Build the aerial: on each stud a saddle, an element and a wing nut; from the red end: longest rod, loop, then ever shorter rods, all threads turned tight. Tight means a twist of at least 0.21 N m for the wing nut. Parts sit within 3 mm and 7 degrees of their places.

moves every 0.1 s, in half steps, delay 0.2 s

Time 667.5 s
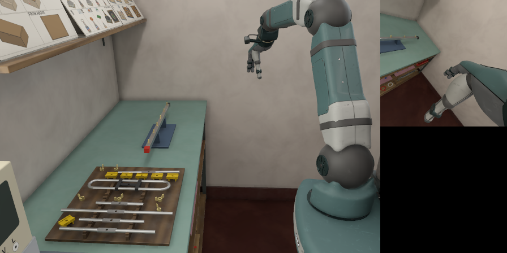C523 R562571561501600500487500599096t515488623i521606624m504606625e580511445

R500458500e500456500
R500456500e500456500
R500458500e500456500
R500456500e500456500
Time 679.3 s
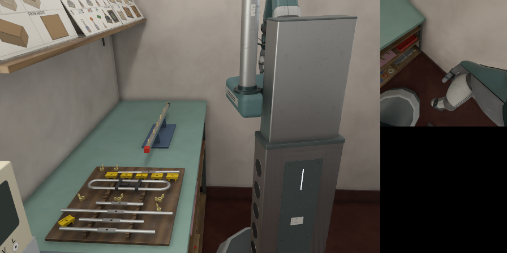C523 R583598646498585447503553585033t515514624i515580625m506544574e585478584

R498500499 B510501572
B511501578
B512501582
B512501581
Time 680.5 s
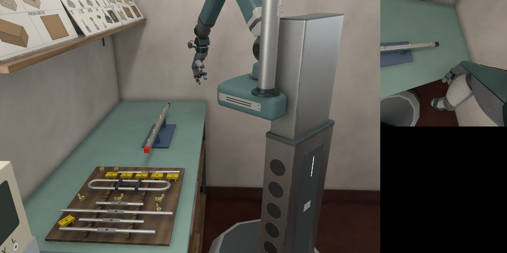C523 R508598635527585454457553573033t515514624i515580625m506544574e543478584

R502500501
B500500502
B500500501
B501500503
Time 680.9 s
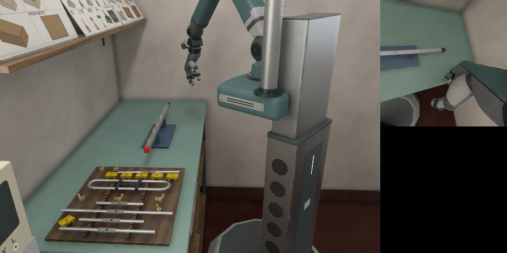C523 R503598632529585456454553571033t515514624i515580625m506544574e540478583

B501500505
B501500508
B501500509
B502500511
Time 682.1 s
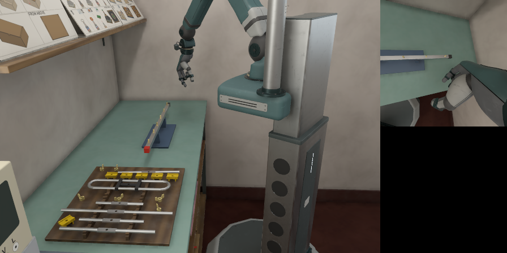C523 R493598627533585458447553567033t515514624i515580625m506544574e534478581

B503500518
B503500519
B503500519
B502500519
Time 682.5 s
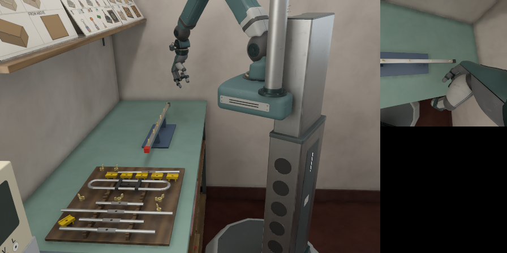C523 R486598622535585460444553563033t515514624i515580625m506544574e530478579

B502500518
B503500518
B503500518
B503500518
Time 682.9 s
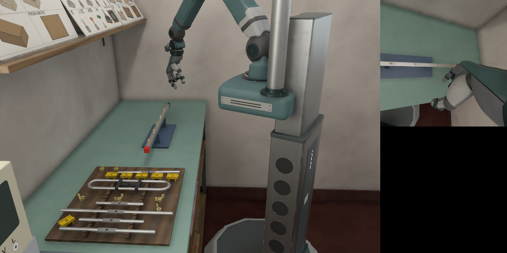C523 R482598618537585462441553561033t515514624i515580625m506544574e527478577

B502500517
B502500516
B502500514
B502500513
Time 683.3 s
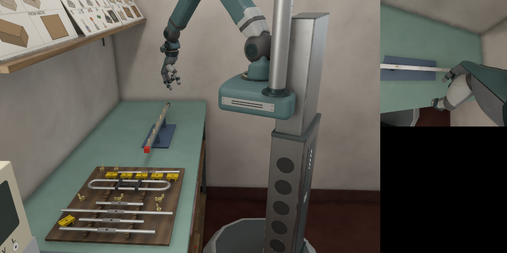C523 R477598614539585464438553558033t515514624i515580625m506544574e524478575

B502500512
B502500511
B502500510
B501500509
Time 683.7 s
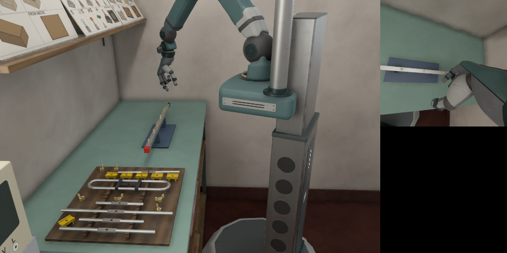C523 R473598611540585465436553555033t515514624i515580625m506544574e522478574

B501500507
B501500505
B501500503
hold
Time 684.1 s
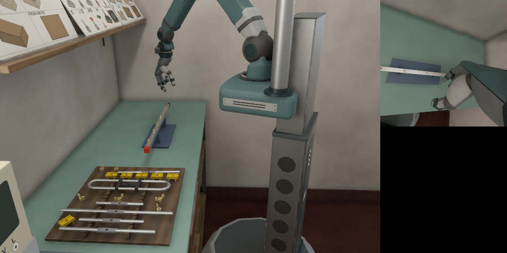C523 R471598609541585466435553554033t515514624i515580625m506544574e521478573

hold
hold
hold
hold
hold
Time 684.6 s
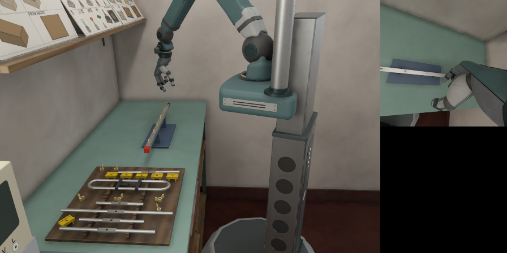C523 R471598609541585466435553554033t515514624i515580625m506544574e520478573

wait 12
R488500479501490502500
R474498451503478503500
R455496415505464505500
R443494385506450507500
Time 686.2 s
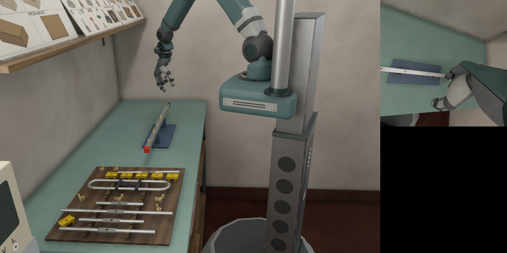C523 R468598605542586470430552550033t515514624i515580625m506544574e520478571

R435492356508438508500
R432490334508430508500
R434490319509428510500
R440492315507428510500
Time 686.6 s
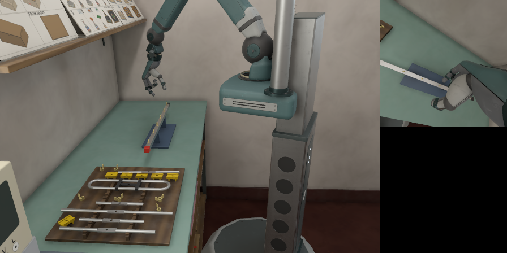C523 R457597583546588490415547525033t515514624i515580625m506544574e516475557

R445496314508428512500
R451498312506430513500
R463500309506432513500
R471500309506434513500
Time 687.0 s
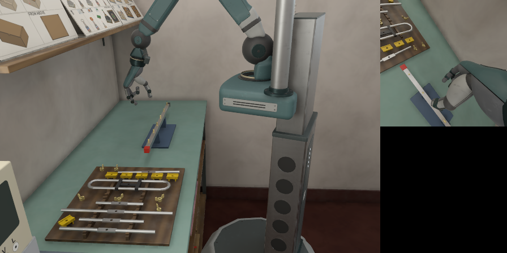C523 R445596549537591517410540481033t515514624i515580625m506544574e514475542

R482500326503442512500
R492500353503454510500
R497500393500468508500
R500500427500478506500
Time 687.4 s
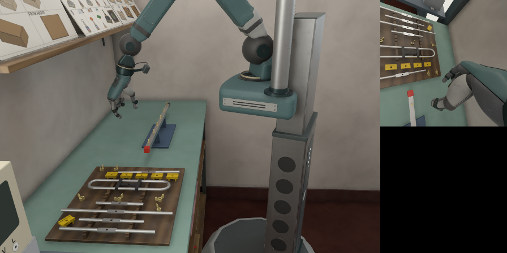C523 R438596515519592533424535445033t515514624i515580625m506544574e512477529

R501500460
hold
hold
hold
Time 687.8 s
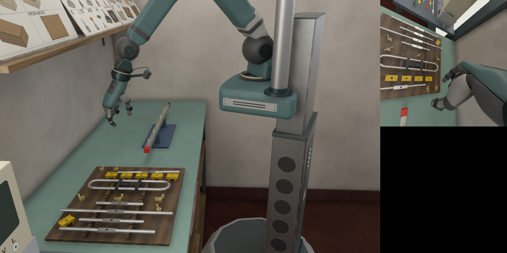C523 R438596502511593535431533436033t515514624i515580625m506544574e512478525

hold
hold
R495508489500498500500t500504500i500497500
R488516472499498502500t501509500i501492500m500500498
R478528450495496505500t500504500i500497500m501500500
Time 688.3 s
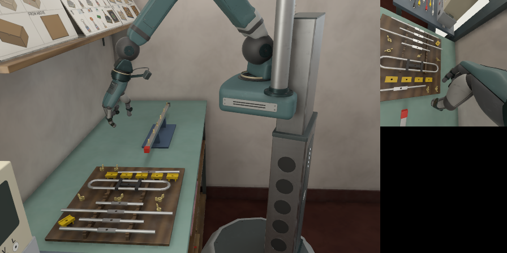C523 R438596502511593535430533436033t515514624i515580625m506544574e511478524

R468538432494496508500t500498500i500501500m500500501
R458548410493496510500
R452556395489496511500t500497500
R451560387489496511500
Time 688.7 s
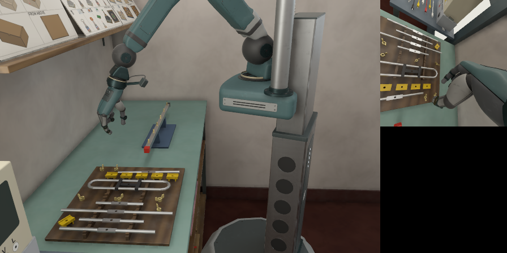C523 R431604488506595532431527433029t515517624i516577625m506544574e505485518

R451562387487496512500
R451562385487496512500
R449562386487498512500
R449562386485498513500
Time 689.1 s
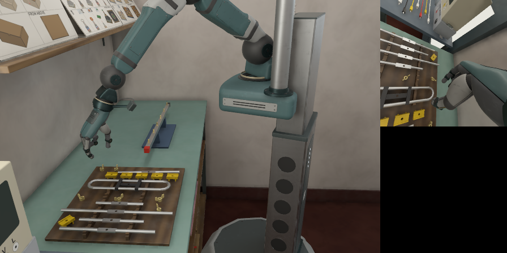C523 R421615469499597526431518430030t515516624i515578625m506544575e496501506

R452562389485500513500
R457560400486500510500
R461554413488500510500
R474546437490500507500
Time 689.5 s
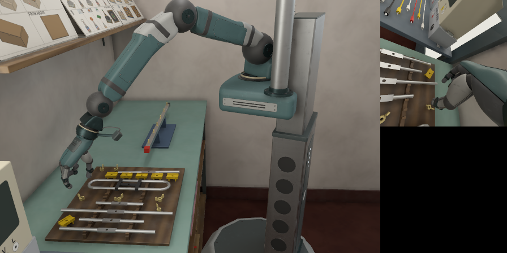C523 R411627446492598517431507428030t515516624i515578625m506544575e491522496

R483536461
R493520481495500504500
hold
R501500498
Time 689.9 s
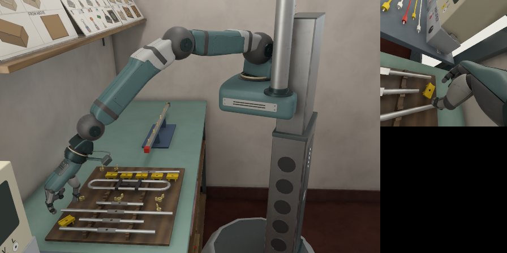C523 R405637434489599512431501428030t515516624i515578625m506544575e490536493

hold
R500502500
R500510500
R502520501500498500500
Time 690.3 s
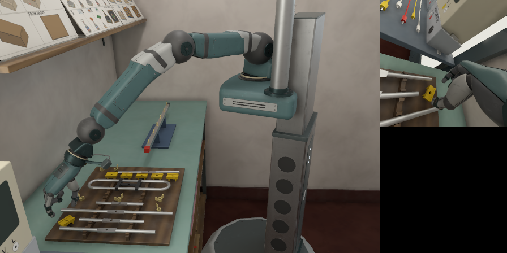C523 R405637434488599511431500428030t515516624i515578625m506544575e490536493

R504532501
R506538500501498502500
R504536499
R502530499
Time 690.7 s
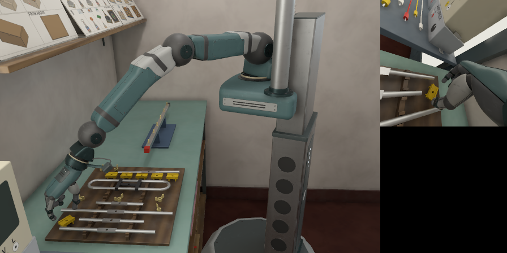C523 R406643434488599512431500427030t515516624i515578625m506544575e489540492

R501522502
R500512500
R500506500
hold
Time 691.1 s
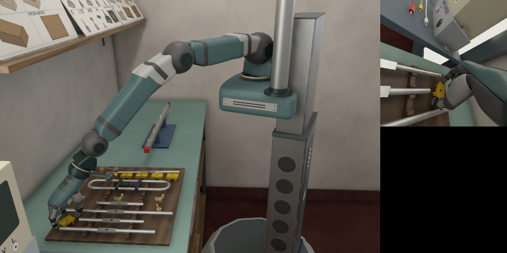C523 R406647434487599511432500427030t515516624i515578625m506544575e489544492

hold
hold
Rt500505500i500495500
hold
Rt500505500i500495500
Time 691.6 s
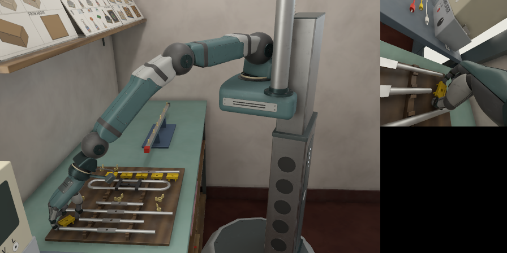C523 R406648434487599511432500427027t515518624i516575625m506544575e489545492

Rt500504500i500495500
Rt500501500i500499500
Rt500503499i500497499m500500499
Rt500507499i500493499m500500497
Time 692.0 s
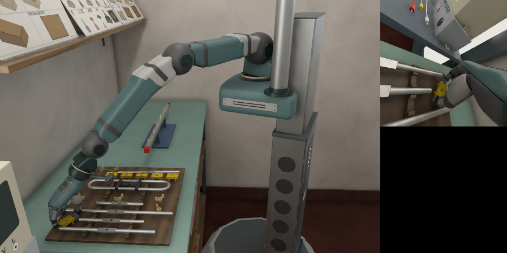C523 R406648434487599511432500427023t515520624i516573626m506544575e489545492

hold
R500492500t501508499i501492499m500500497
R500482500m500500497
R504464505t501508499i501492499m500500497
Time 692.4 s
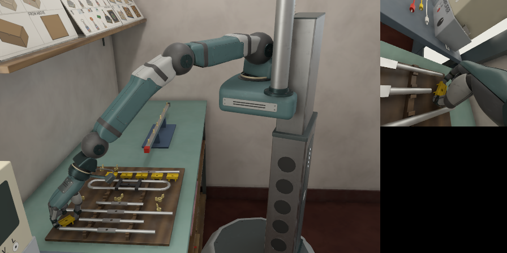C523 R406647434487599511432500427022t515521624i515572625m506544571e489544492

R508446514t500508499m500500497
R518440543500504500500
R538456585500508500500m500500497
R553472616501510498500
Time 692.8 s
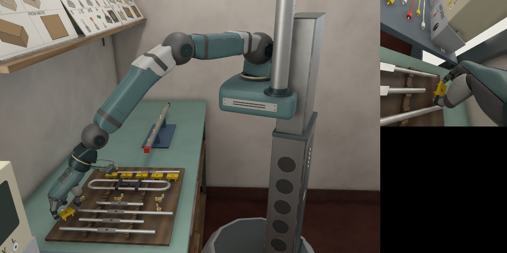C523 R408638437487599511431499428022t515521624i516572626m506544568e490532494

R559478629501512498500m500500497
R559480629501514498500
R560482631499516498500m500501498
R558484631502516499500
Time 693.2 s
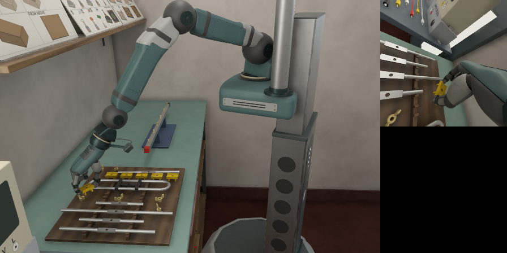C523 R420633461488599512425499434022t515521624i515572626m506544565e492511503

R558484631502518499500
R558484633501518498500
R558484633501520498500
R556486634501522498500
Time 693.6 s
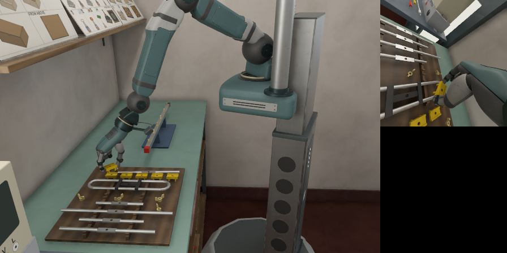C523 R432629487490599513418499443022t515521624i515572626m506545563e495498514

R556486634502524499500
R556486634502526499500
R556488634502528499500
R551492621501526498500
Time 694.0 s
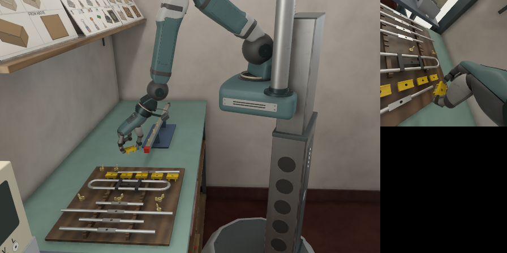C523 R445626513492599515410499457022t515521624i515572626m506545563e498489526

R543498600501524498500
R529502573502518499500
R514508544
R504508522502504499500
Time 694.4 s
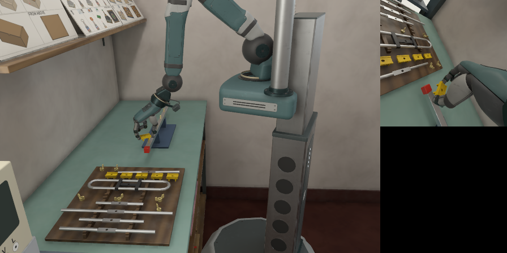C523 R454625532495599516404500472022t515521624i515572626m506545563e500486536

hold
R499502504
hold
hold
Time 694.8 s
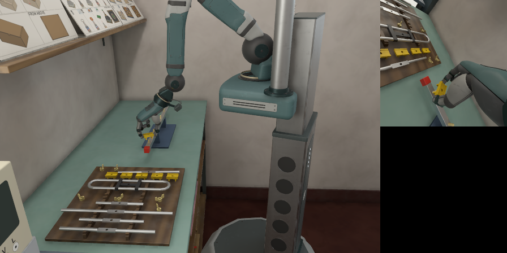C523 R455626535496599517403500474022t515521624i515572626m506545563e499487538

hold
R502506499505494503500
R501512498508488506500
R501518498507490504500
R500520500
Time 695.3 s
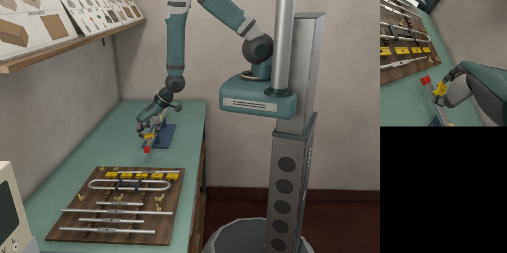C523 R455628535492598520405499469022t515521624i515572626m506545563e498488537

R500518500
R500516500498502501500
R498510501489514497500
R497504503479528493500
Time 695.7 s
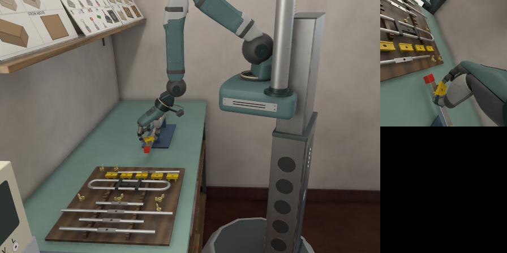C523 R455631534492598519405499469022t515521624i515572626m506545563e495492537

R497500505473538493500
R498500507471542494500
R498500507470542498500
R498500507471542500500
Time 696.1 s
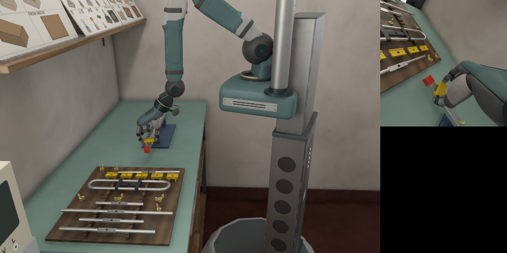C523 R454632535499600504400500492022t515521624i515572626m506545563e495492539

R500500506473538501500
R500502506478532502500
R501506504488518501500
R501512502496506501500
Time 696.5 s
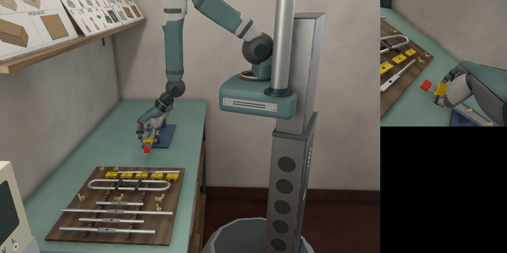C523 R454632535497599486402500519022t515521624i515572626m506545563e494493541

R500512500
R500510500
R500506500
hold
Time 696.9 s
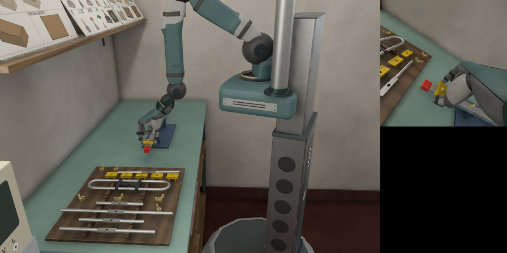C523 R454634535496599484402500522022t515521624i515572626m506545563e492495541

hold
Rt501506499i501494499m500500499
Rt500502500i500498500m500500499
Rt500499500i500501500m500500501
Rt500497500i500503500m500500501
Rt500495500i500505500
Rt500495500i500505500m500499505
Rt500497500m500499507
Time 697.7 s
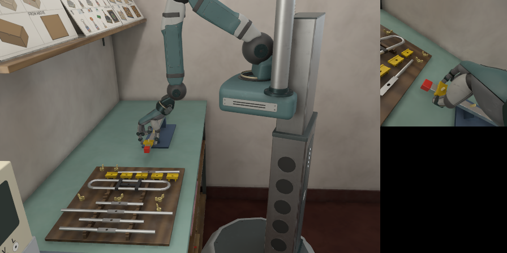C523 R454634535496599484402500522027t515518625i516575626m506545564e492495541

Rm500499507
R500498500m500500505
R500488500m500500504
R500474500
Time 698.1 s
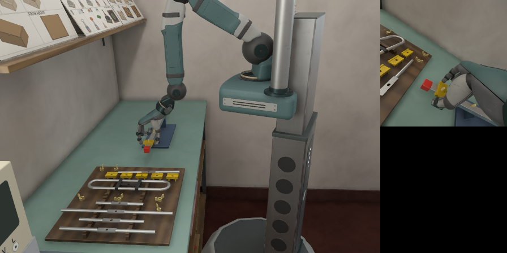C523 R454634535496599484402500522031t515515625i515578626m506543571e492495541

R500464500
R500464500
R500476500
hold
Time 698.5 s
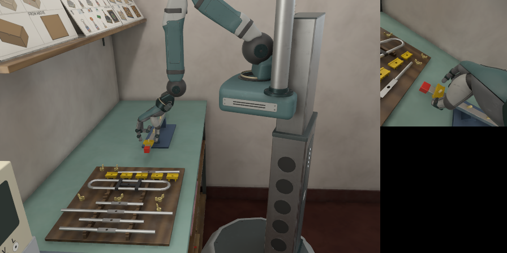C523 R454629535496599484402500522031t515515625i515579626m506543574e497489541

hold
hold
R496502487497502497500t500505500i499494500
R489504470493502491500
